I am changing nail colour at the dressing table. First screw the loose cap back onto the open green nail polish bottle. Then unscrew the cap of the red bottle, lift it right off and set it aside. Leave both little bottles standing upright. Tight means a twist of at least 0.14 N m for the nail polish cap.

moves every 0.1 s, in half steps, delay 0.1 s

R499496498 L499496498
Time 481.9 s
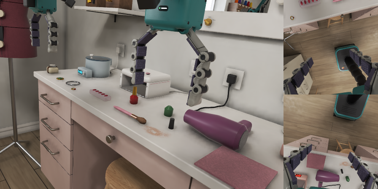C517 R512528343500600500431500573116e453399295 L429526424500600500568500427116e382396365

R498500499 L499500498
R498510499e503516503 L499510498e503516503
R498524499e503530503 L498524499e503530503
R499538498e503546503 L498538499e503546503
R499552498e503558503 L498552499e503558503
R499564498e508566506 L499564498e507566508
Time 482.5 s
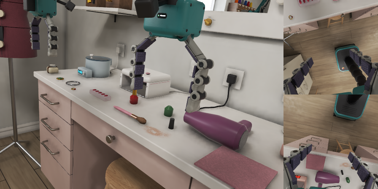C517 R512531343500600500431500573116e454402295 L429530424500600500568500427116e382400365

R499566498e509566508 L499566498e507566510
R499558498e506562506 L500558500e506562506
R499552498e503558503 L499552498e503558503
R498550499e503558503 L498550499e503558503
R498552499e503560503 L498552499e503558503
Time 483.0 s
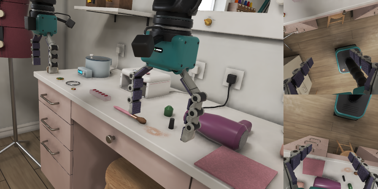C517 R512544343500600500431500573116e454414295 L429543424500600500568500427116e383412366

R498550501e503558503 L498550499e502558501
R500550500e503558503 L499550498e502558501
R500550500e502558501 L499550498e502558501
R499552498e503560503 L499552498e503558503
R499554498e503560503 L499554498e503560503
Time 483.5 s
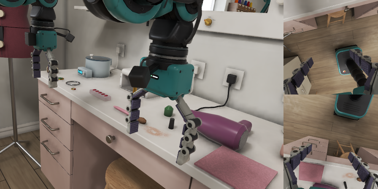C517 R512555343500600500431500573116e454425295 L429553424500600500568500427116e383423366

R499552498e502558501 L499552498e503558503
R498550499e502556501 L498550499e502556501
R498548499e502554501 L498546499e501554502
R498542499e500552500 L498540499e499552498
R499530498e497544497 L500530500e496544495
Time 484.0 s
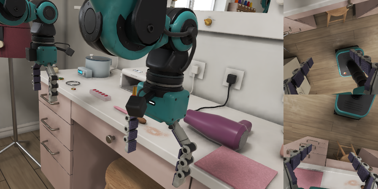C517 R512566343500600500431500573116e454436295 L429564424500600500568500427116e383434366

R499516498 L500516500
hold
hold
hold
R503492518499484498495 L518500503503504495497
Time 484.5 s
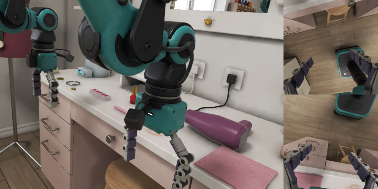C517 R512570343500600500431500573116e453441295 L429568424500600500568500427116e382439365

R510484539501464498487 L540498509505510488492
R519472567501440496500 L570496516507516481500
R526466586500420494489 L591494524509522476491
R530458604501404491500 L611492529510528472500
R533454615501396489489 L623492531511530467494
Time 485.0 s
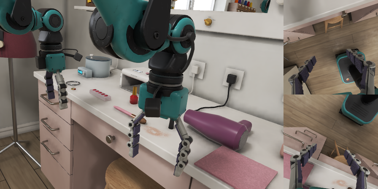C517 R515566354502600500411502546092e453442297 L440568427510599503561496421101e384440366

R533450622501390489500 L629490531512532465500
R534450624501388489490 L631490533514532462494
R534450625503386491500 L633490532514532462500
R536452625503386491490 L633490532514532462494
R534460624503386491500 L633490532514532462500
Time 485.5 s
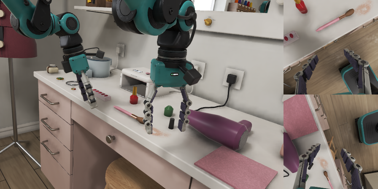C517 R522557379506600504405507471070e454448305 L466567433534594506541491409086e390445369

R535470621503388489491 L633490532514532462493
R534496624505394490500 L633490532514532462500
R534520625506402492495 L633488532512532463494
R531538614507418496500 L633488532512532463500
R526546597507434496500 L631490533512532463495
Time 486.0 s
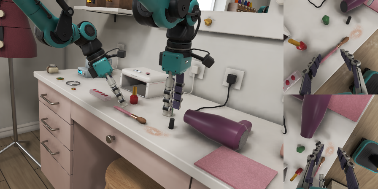C517 R529555404506599511450513414049e458462316 L493566440556583503517492402069e397456375

R519540567506452498500 L625490531512530465500
R512528545506468498500 L615488527513528467500
R507516523504482499500 L594488521510522472500
L574490517509518476497
R501502502502496499500 L550492512505512484500
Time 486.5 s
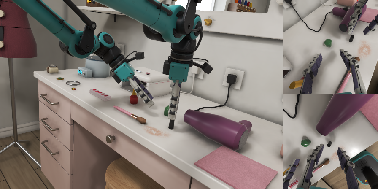C517 R533562416503599515477515404049e463482324 L517565446572569496496497400061e405472381

R500498500 L531494505503508489500
L515496502
R499496498
hold
hold
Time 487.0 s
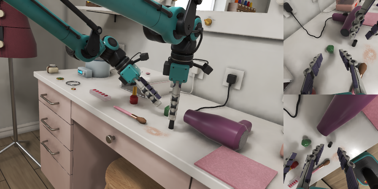C517 R533562417503599515478516404049e464483324 L522564447576564493491499400061e407479383

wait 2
R497496497 L499494498
R497494497
hold
L497494497
hold
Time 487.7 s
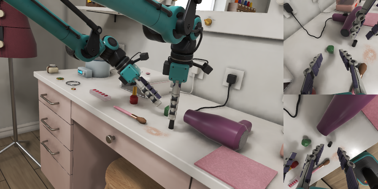C517 R533562416503599515478516404049e463482324 L522564447576564493492500400060e407479383

hold
L499496498
R499498498500500500495 L502498499502500499497
R502508499 L512506498502500499497
R502520501500500500492 L524516497502500499496
R505528503 L538526495
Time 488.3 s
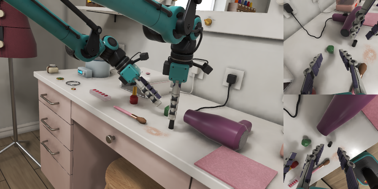C517 R533562416503599515478516404049e464483324 L522564447576564494492500400058e407479383

R503530503 L544532495500500500496
R503528503 L544532495
R501526502499500498497 L539528496
R501522502 L532524496
R498516501 L527520494
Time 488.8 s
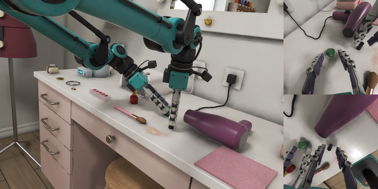C517 R534568417503599515478516404038e464488325 L530571447576564493491500400053e411489383

R498510501 L517512495
L509504495502498499497
hold
R499496498500500500462 L499496498500498500460
L500496500500500500460
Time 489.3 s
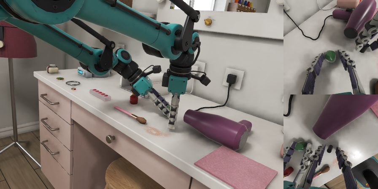C517 R534571418504599515478515404038e465490326 L534574446576564494492501400051e413494383

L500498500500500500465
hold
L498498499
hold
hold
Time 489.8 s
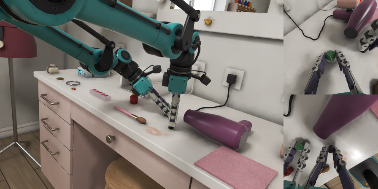C517 R534571418504599515478515404015e465491326 L534574446577564494492501400033e413495383

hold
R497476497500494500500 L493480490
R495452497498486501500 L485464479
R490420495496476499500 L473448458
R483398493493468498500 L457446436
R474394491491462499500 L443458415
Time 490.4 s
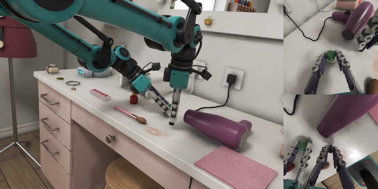C517 R534565418503599514484514402015e464489326 L533570444577564495492501400033e412487382

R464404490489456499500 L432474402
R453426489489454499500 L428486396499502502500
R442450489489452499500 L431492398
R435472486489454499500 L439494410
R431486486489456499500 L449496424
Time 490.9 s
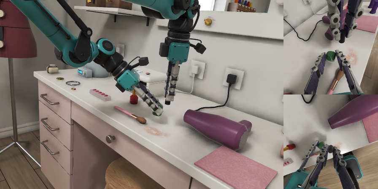C517 R527548416501600508513507401015e461482326 L520565426577564495493501400035e407466374

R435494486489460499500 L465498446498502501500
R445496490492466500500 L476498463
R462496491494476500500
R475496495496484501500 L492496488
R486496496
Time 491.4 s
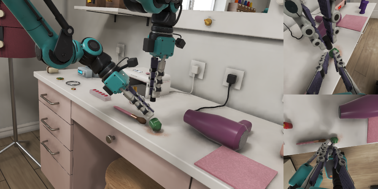C517 R515547414500600501539501408015e455471325 L513565415576564494492500400004e405459370

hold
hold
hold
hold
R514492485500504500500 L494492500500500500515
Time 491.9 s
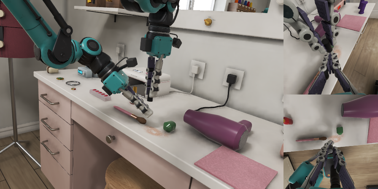C517 R513547414500600500542500409015e454471325 L512565414576564493492500400000e405459370

R532486469500506500500 L487486500502502499536
R557478447500512500500 L486484496511508503500
R574472433500514500500 L489484493525518507538
R585468422500518500500 L498488488546534513500
R590466418500518500500 L506492486567548519508
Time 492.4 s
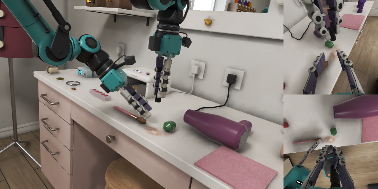C517 R521544408500600500538500407015e457469322 L510563414575566494488505401050e404456369

R583468424500518500500 L509494483580558521500
R572472434499516498500 L514496483585564524500
R550478451 L514496485584568527500
R534486467499508498500 L517496486584568527500
R517490482 L515496489582570527500
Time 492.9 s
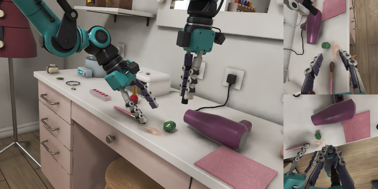C517 R537539394500600500527501404015e463467315 L513563411564577504449546427058e405453362

L517496488580570530500
L517498488579572532500
L520498490579572532500
L520498490577572533500
L522498489578572535500
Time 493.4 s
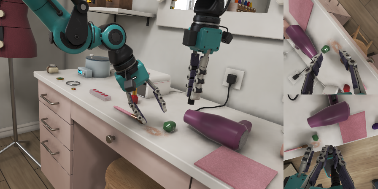C517 R539538392500600500525500403015e464467314 L516563409553583520417555492058e408452356

L524500489576570535500
L524500489572568536500
L522500489563560535500
L518500490553550530500
L513500494540536521500
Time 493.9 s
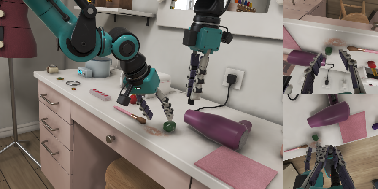C517 R539538392500600500525500403015e464467314 L521564407547580538419521555058e413455350

L509498495527524513500
L503498497515514508500
L501498498507508504500
hold
hold
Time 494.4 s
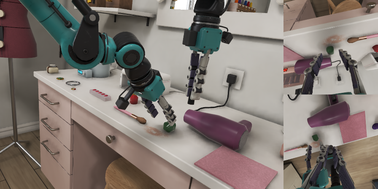C517 R539538392500600500525500403015e464467314 L523564406546577545430501571058e416456348

hold
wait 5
L502502506500506500500
L507510510500514500497
R496496501 L512518517500522500500
L515524521500526500495
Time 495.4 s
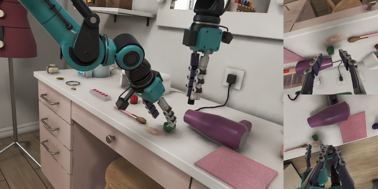C517 R539538392500600500525500403015e464467314 L524565407548577543433500574058e416457349

L515524521500526500500
L515522516500520500500
L515522514
L517522514499506498497
L516522512
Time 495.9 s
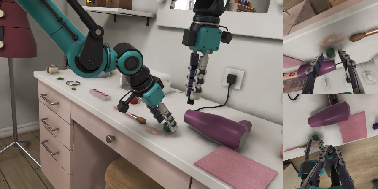C517 R539538392500600500525500403015e464467314 L528571411553577536444500583051e418462354

L514520510
L509512508
hold
hold
L498498499500500500460
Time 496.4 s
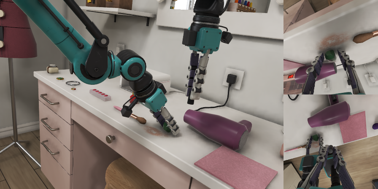C517 R539538392500600500525500403015e464467314 L530574413554577535445500583050e420467355

L498498499500500500460
L498498499500500500460
L499498498500500500490
L500498500500500500490
L500498500500500500490
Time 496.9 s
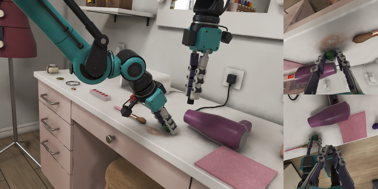C517 R539538392500600500525500403015e464467315 L530574413554577536445500583034e420467355

L500498500500500500490
hold
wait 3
L500478500
L498456499
L494438500491492497500
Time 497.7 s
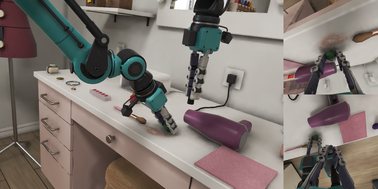C517 R539538392500600500525500403015e464467315 L530573413554577535445500583034e420466355

L487434500480482489500
R498496499 L482448503465466481500
L478468505451452475500
L476484503441442472500
L475492501437440471500
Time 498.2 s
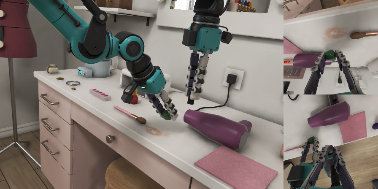C517 R539538392500600500525500403015e464467315 L528564413555578530431522569034e415459355

L473494502435438474500
L473494502434438474500
L473496502434438476500
L475496501434438476500
L477496501432438477500
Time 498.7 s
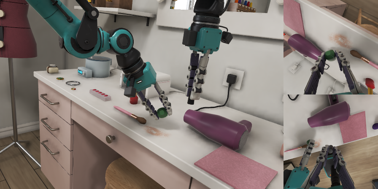C517 R539538392500600500525500403015e464467314 L523563413558579519419556517034e411457358

L477496501433438479500
L477496501431440479500
L477496499431440481500
L477496501430442482500
L477496501430442482500
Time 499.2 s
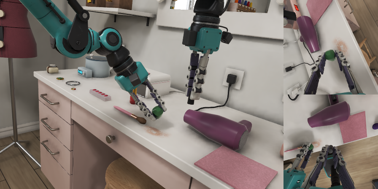C517 R539538392500600500525500403015e464467315 L519563414564576508434560455034e408456362

L477500501428442482500
L477502501428442484500
L479504500429446486500
L480504502429448488500
L482504501438456488500
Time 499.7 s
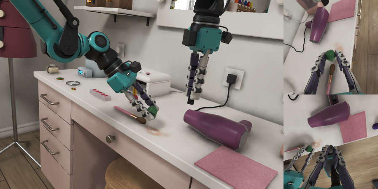C517 R539538392500600500525500403015e464467315 L514564414571570498468531411034e406456366

L484504503447462491500
L489502499462472493500
L492500500474482496500
L496498499484490496500
hold
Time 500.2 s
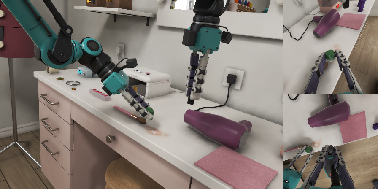C517 R539538392500600500525500403015e464467315 L512565414576565494490502401034e405458370

L498496499
hold
hold
R483502512500496500500
R464508526500492500500 L497494497
R439514548500488500500 L497494497502498499500
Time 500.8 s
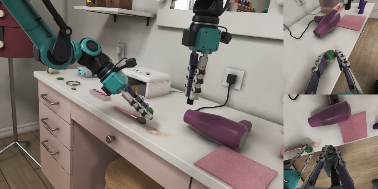C517 R538539393500600500526500403015e464467315 L512565414576564493491500400034e405459370

R423518563500484500500
R412524573500482500500
R406526577500480500500 L500496500500500500500
R413524571500482500500
R424518559500484500500
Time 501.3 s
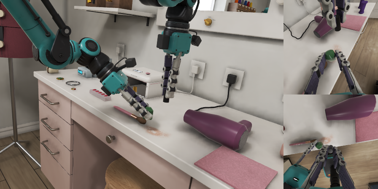C517 R522544406500600500537500407015e458468320 L512565414577564494492500400034e405458370

R446512542
R465508528502492501500
R481502514
R489500505
hold
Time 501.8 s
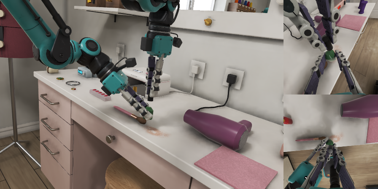C517 R513546414500600500543500410015e454470324 L512565414576564494492500400034e405458370

hold
R498496499
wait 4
R501496498
hold
hold
hold
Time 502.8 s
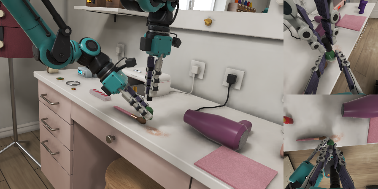C517 R513546414500600501543501410015e454470325 L512565414576564494492500400034e405458370

R499498496
hold
hold
R499496498 L515502495
R501498498 L531508493
R510504497 L547518490
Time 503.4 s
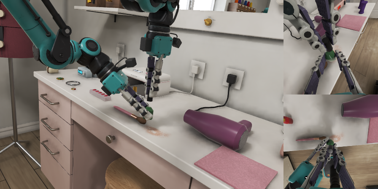C517 R513547414500600501543501410015e454470324 L512565414577564494492500400034e405459370

R521514494499502498500 L553524488
R534524489499506498500 L545528488
R542532487 L531528493
R542532487500506500500 L516524497
R539530490500506500500 L508518498500500500510
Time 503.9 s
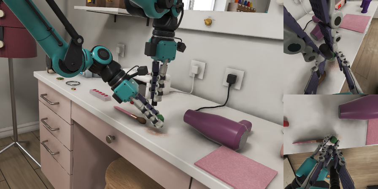C517 R518550413500600500541500409015e456473325 L521570412576564494492500400034e410465370

R529522491 L501510498500500500507
R521514494499504498500 L499504498500500500513
R511506495 L501500496
L503500495
L505500494
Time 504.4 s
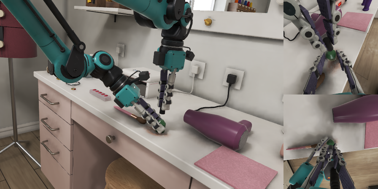C517 R524555411500600500538500408015e460479326 L522573412576564494492500400044e412468370

L505500494
hold
hold
hold
hold
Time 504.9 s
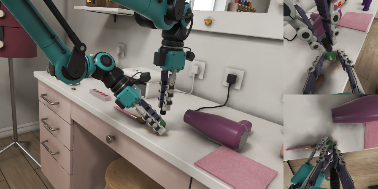C517 R524555411501600500538500408015e460479325 L523574412576564494492500400047e412468370

L499496498500500500460
L499496498500500500460
L499496498500500500460
L498498499500500500469
hold
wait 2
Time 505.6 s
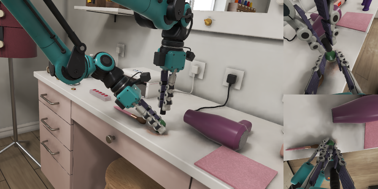C517 R524555411501600500538500408015e460479326 L523574411576564494492500400031e412468370

hold
R498508501501500502500
R497518503
R497524503
R497520503
R498516501
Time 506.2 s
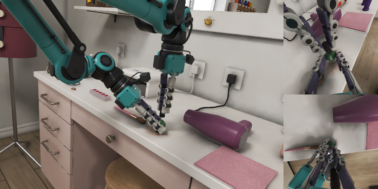C517 R524558412500600500538500408015e460481326 L523574411576564494492500400031e412468370

R498512499
R498508499500506500500
R499502498500518500500
R499502498500546500500
R499502498500576500500
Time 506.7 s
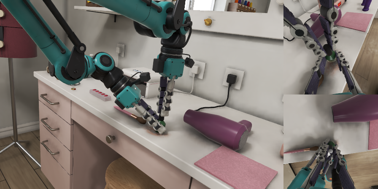C517 R524560412500600500533500406014e460482326 L523574411577564494492500400031e412468370

R498502499500608500500
R498502501498628501500
R498502501498642501500
R498502501500648500500
R498502501500650500500
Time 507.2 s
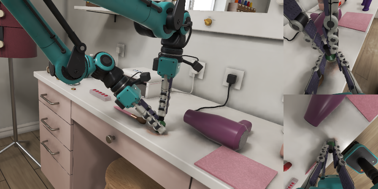C517 R524560412500600500457500410014e461483326 L523574411576564493492500400031e412468370

R498502501500650500500
R498502501500650500500
R499502502500650500500
R499502502502650499500
R501502502502650499500
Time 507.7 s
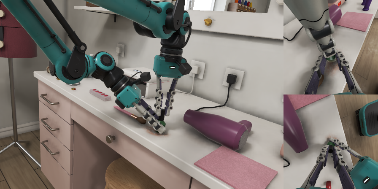C517 R524561412500600499400500491014e460483327 L523574412576565494492500400031e412468370

R501502502502650499500
R501502502502652499500
R501502502502652499500
R501502502502650499500
R501500502502650499500
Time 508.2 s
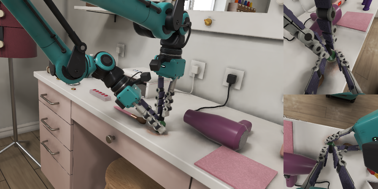C517 R524561412500600499442501581014e460483327 L523574412576565494492500400031e412468370

R502500499502650499500
R502500499502650499500
R502500499502650499500
R502500499501642498500
R502500499501630498500
